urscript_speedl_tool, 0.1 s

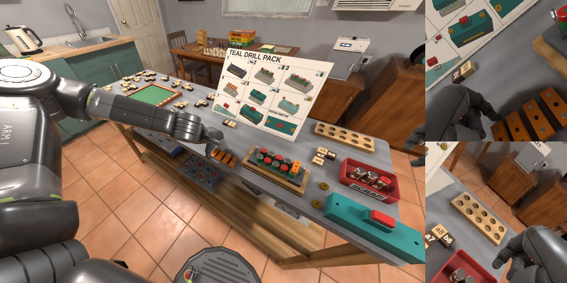R 443 267 198, 0 100 0, 47 0 88, 21, tips 15 21 124, 15 73 126, 7 43 74, -10 40 66, -21 39 60. L -8 434 356, 0 100 0, -56 0 -83, 38, tips 15 -10 124, 15 -83 125, 6 -43 74, -10 -40 66, -21 -39 60. Base. Head 18 40. Camera 418, -3 73 69, 100 4 0

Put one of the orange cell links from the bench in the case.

speedl(in_tool([-0.002, -0.004, -0.002, 0.00, 0.00, 0.00]), a=5) # right
rq_move(198) # right
set_thumb([0.000, 0.000, 0.000]) # right
set_index([0.000, 0.000, 0.000]) # right
set_middle([0.000, 0.000, 0.000]) # right
set_ring([0.000, 0.000, 0.000]) # right
set_little([0.000, 0.000, 0.000]) # right
speedl(in_tool([0.000, 0.000, 0.000, 0.00, 0.00, 0.00]), a=5) # left
rq_move(154) # left
set_thumb([0.000, 0.000, 0.000]) # left
set_index([0.000, 0.000, 0.000]) # left
set_middle([0.000, 0.000, 0.000]) # left
set_ring([0.000, 0.000, 0.000]) # left
set_little([0.000, 0.000, 0.000]) # left
set_base([0.000, 0.000, 0.00])
set_head([0.00, 0.00])
